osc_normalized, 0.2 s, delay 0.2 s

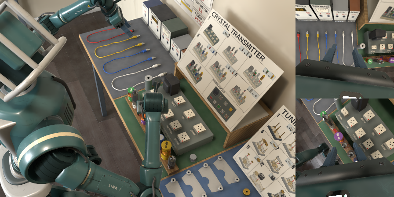R 430 -71 178, 22 47 -86, 91 -42 0, 50. L 519 327 265, 52 -13 -85, -26 -96 -1, 50. Base. Camera 96 -694 1080, 29 58 -76, 89 -45 0

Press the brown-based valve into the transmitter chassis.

[0.000, 0.000, 0.000, 0.000, 0.000, 0.000, 0.09, 0.000, 0.000, 0.000, 0.000, 0.000, 0.000, 0.09, 0.009, -0.031, -0.016]
